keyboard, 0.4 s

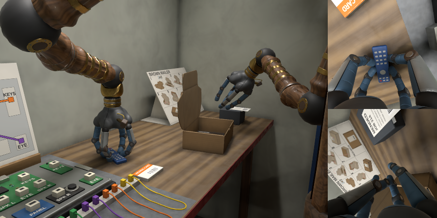R 299 260 1347, -48 76 44, -36 29 -89, 0, tips 0 27 161, 32 5 189, -1 35 190, -32 4 190. L -175 385 951, 0 100 0, -28 0 -96, 41, tips 0 32 176, 27 -14 173, 8 -28 173, -29 9 174. Base. Camera 401, 0 22 98, 100 -1 0

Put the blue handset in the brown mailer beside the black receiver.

R> thumb 0 -1 1 L> d4 r78 s1 x15 thumb 0 -1 -1 index 0 8 -1 middle -4 0 0 ring 1 -6 -2
